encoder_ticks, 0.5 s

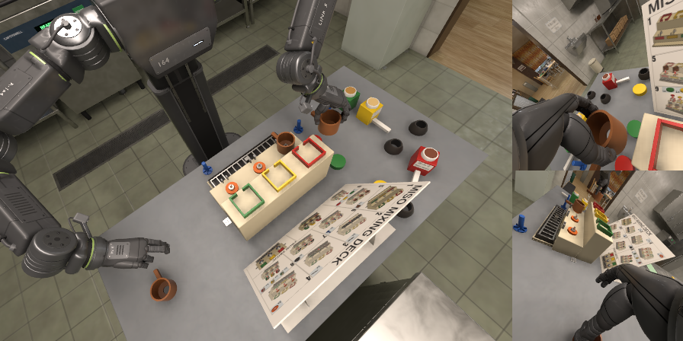R joints 69 75 -82 86 119 -56 -63, 492 -383 149, -1 1 -100, 50 87 0, 77, tips 12 -5 105, 20 84 105, 5 84 105, -8 34 56, -17 33 50. L joints 120 27 -137 108 77 -76 136, 526 203 207, 2 -1 -100, -53 -85 0, 51, tips 13 -6 104, 20 -70 105, 5 -69 105, -9 -35 47, -18 -35 43. Torso joints 748. Base. Camera 781 -188 750, -43 22 -88, 61 78 -10
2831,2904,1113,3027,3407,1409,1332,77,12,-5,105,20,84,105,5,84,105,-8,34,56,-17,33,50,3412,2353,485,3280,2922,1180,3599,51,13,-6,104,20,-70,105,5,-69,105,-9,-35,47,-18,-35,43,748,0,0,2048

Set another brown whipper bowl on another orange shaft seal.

2761,2765,1107,2746,3453,1504,1290,77,12,-5,105,20,83,105,5,83,105,-8,33,56,-17,33,50,3473,2048,529,3289,3165,1190,3794,36,14,-26,102,19,-59,104,5,-60,103,-9,-35,47,-18,-35,42,749,0,0,2048
